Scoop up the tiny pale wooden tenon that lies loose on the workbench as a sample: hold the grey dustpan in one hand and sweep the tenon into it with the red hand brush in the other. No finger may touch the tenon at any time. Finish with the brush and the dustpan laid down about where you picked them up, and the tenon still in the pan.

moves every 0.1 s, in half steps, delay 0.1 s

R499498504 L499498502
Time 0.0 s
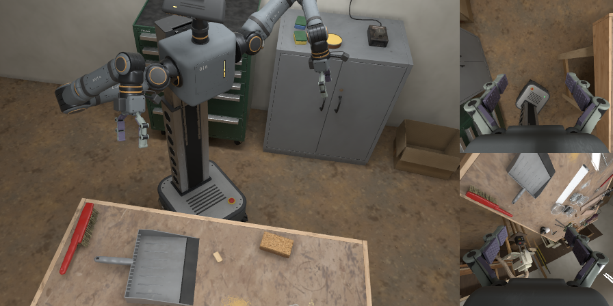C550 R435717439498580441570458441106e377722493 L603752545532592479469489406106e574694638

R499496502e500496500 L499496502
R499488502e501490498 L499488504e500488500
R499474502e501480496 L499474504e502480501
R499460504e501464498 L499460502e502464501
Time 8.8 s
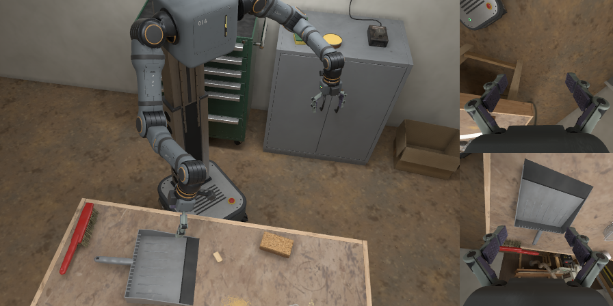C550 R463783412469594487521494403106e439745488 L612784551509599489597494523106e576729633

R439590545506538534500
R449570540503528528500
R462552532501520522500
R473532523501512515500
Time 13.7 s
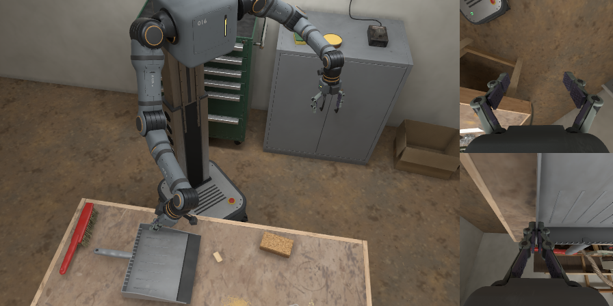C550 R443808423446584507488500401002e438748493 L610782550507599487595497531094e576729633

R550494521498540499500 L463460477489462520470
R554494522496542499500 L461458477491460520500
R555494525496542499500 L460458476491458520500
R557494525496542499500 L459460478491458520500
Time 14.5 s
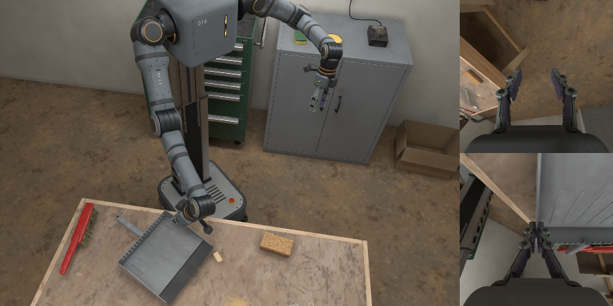C550 R463807431456584532441500419002e453741485 L597769540493597477567522571058e580726632

R563496532498542499500 L453474471494458523500
R565496532498544499500 L451478471496460524500
R564496534498544499500 L451482469496460524500
R566496535498544499500 L449488468498460525500
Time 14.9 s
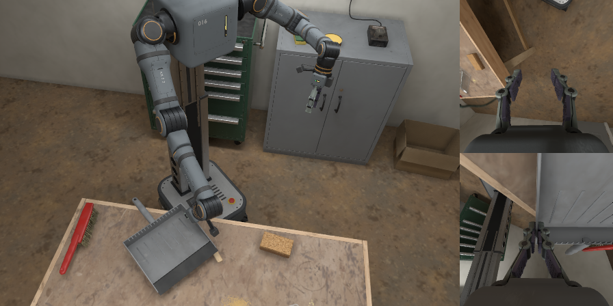C550 R474807436466584542422500437002e458737483 L589765535486595471544532584058e578730629

R568496537498542499500 L449492468498460525500
R570496538498542499500 L448498468497460527500
R571496539498542499500 L449504468499462527500
R573498541500544500500 L449510468499462527500
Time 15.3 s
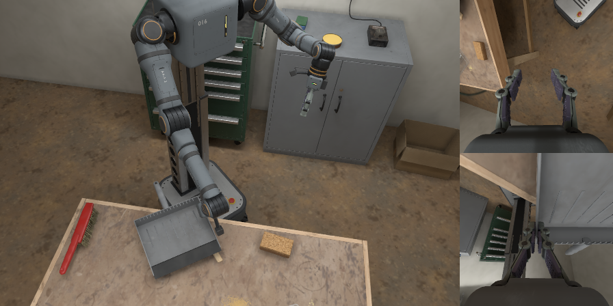C550 R486807442479584549408500460002e461736483 L580764528479592466517538591058e573739623

R575498542500544500500 L451514471501462528500
R579498541500544500500 L453520471501462528500
R583496541500542500500 L455524472501462528500
R587496537499542502500 L456526473501464528500
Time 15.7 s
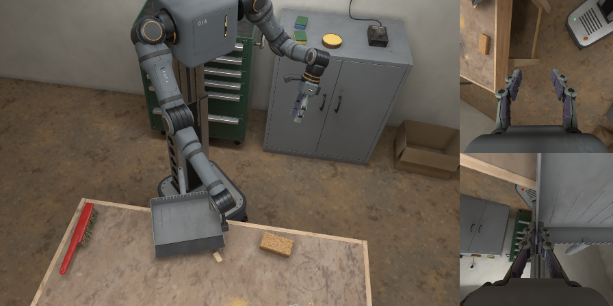C550 R500807449493584554401501486002e463738486 L572768523473588461490538592058e563748616

R590494534499542502500 L456528473503464528500
R594492534499544502500 L458532473504464531500
R597490530498544499500 L460534474504464531500
R600486529498544499500 L461536477504464531500
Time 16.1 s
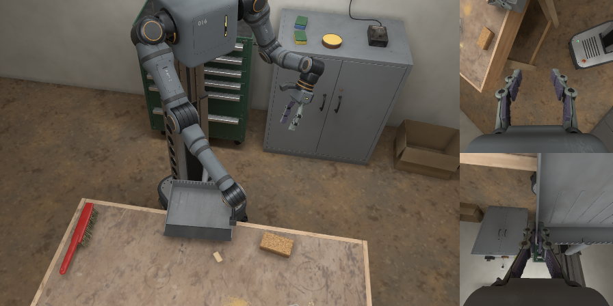C550 R516807455507584554401500512002e467739489 L565773517466583456463532587058e552755612

R602482528498542499500 L461538478504466531500
R604478529500542500500 L463538479506466532500
R606474529500542500500 L463540479506466532500
R604472529500542500500 L465538478506468532500
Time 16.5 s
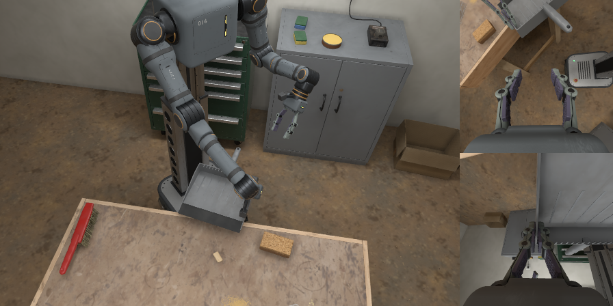C550 R534805460521584550407501537002e472739493 L558780513461578451441520578058e543758610

R600472529500540500500 L467538478507470530500
R586474527500534500500 L472532482506474527500
R568478523500528500500 L477526488505478523500
R546482515499518502500 L484518492503486516500
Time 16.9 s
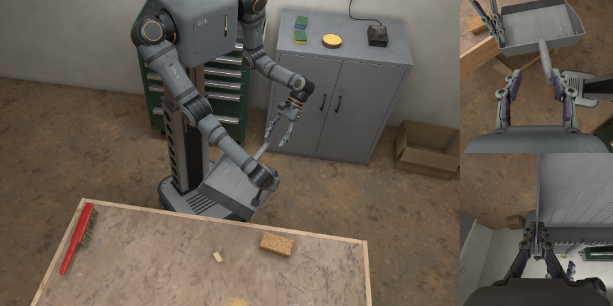C550 R552801464532584544418501558002e478738498 L553787509456572446426505567058e535760607

R522488510501510503500 L489508496
L494502500501498503500
R497496501
L497498501
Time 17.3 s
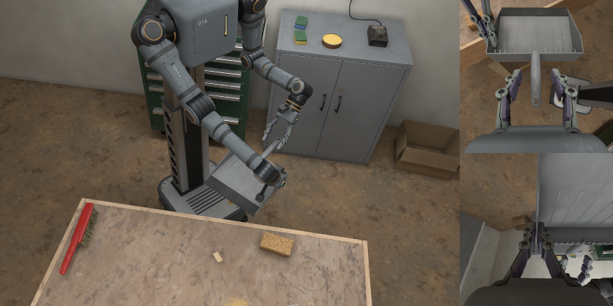C550 R556799466535584542422501563002e480737500 L552789508455571445423500563058e533760607

hold
R497496503501500503500 L494508494
L485526482499500497500
L473544466
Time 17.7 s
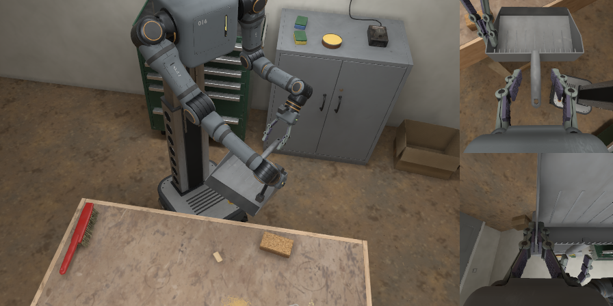C550 R556799466535584542422501563002e480737500 L552790508455571445423500563058e532760607

R496496501 L464556456499500497500
L462554456
L466546463
R497496503504500501500 L477532475
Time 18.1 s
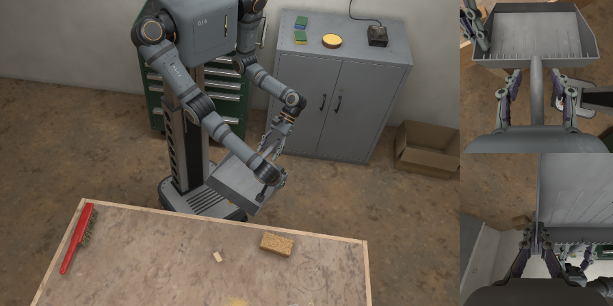C550 R556799465534584542422501563002e480737499 L546799500456571445423501564058e524761599

hold
R497496503501500503500
R499494504
hold
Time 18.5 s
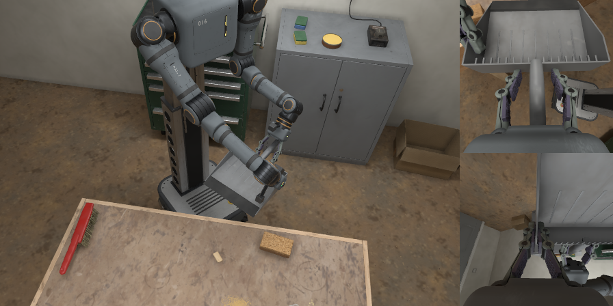C550 R556799465534584542422500563002e481737499 L544802498456571445423501563058e521761595

hold
L497498501500500500460
L497500501500500500460
L497500501500500500460
L497498501500500500460
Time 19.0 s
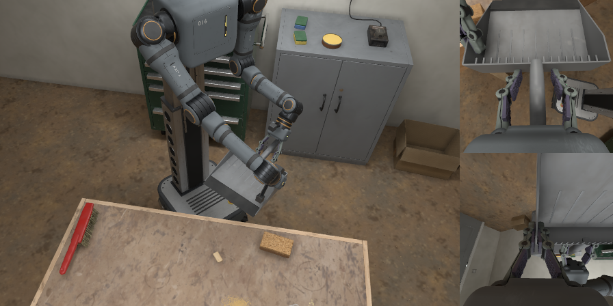C550 R556799465534584542422500562002e481737499 L544802498456571445422501563053e521761595

L497498501500500500460
L497498501500502500471
hold
hold
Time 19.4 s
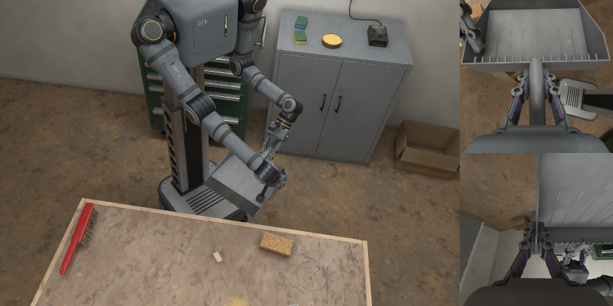C550 R556799465534584542422500562002e481736499 L544802498456571445422501563021e521761595

L497498501498500499500
hold
hold
hold
R496498505500502500540
